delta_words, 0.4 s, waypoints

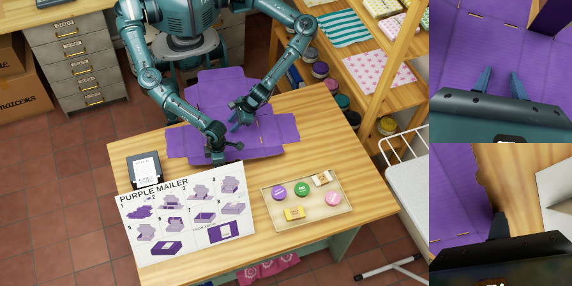R -34 1529 878, 1 100 -8, 12 -8 -99, 0. L 22 1544 1075, -50 86 -7, -14 0 99, 40. Base. Camera 2442, -3 84 54, 100 3 0

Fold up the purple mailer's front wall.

R left 1 up 25 away 18 tipaway 0 open 1 L down 13 near 1 tipaway 0 close 1 B500500500
